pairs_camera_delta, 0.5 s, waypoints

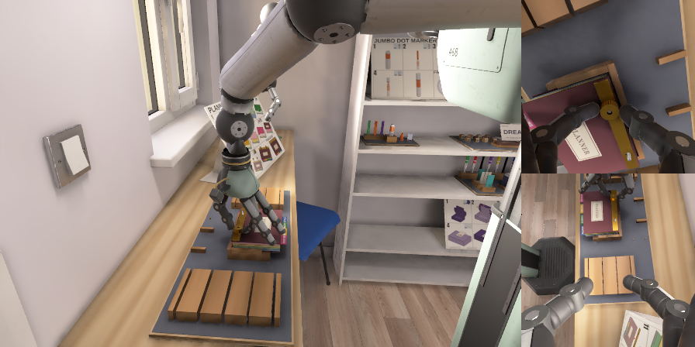R -4 -164 895, -5 97 -22, -100 -3 6, 31, tips 0 -25 145, 23 100 132, 0 24 147, -23 102 129. L -49 119 713, 0 92 39, -88 -18 44, 20, tips 0 21 143, 23 -95 136, 0 -17 145, -23 -95 135. Base. Camera 455, 0 -92 -38

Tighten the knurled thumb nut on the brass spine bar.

R: position x=+0 y=+0 z=+1 grip=+1 thumb thumb_x=+0 thumb_y=-1 thumb_z=+0 index index_x=+0 index_y=+4 index_z=-4 middle middle_x=+0 middle_y=+0 middle_z=+0 ring ring_x=+0 ring_y=+0 ring_z=+0 | L: position x=-1 y=-1 z=+1 rotation rx=-0.1 ry=-46.3 rz=-19.2 grip=+1 thumb thumb_x=+0 thumb_y=-1 thumb_z=+1 index index_x=+0 index_y=-8 index_z=-7 middle middle_x=+0 middle_y=+1 middle_z=+1 ring ring_x=+0 ring_y=-7 ring_z=-6 | base forward=+0 left=+0 turn_left=+0.0
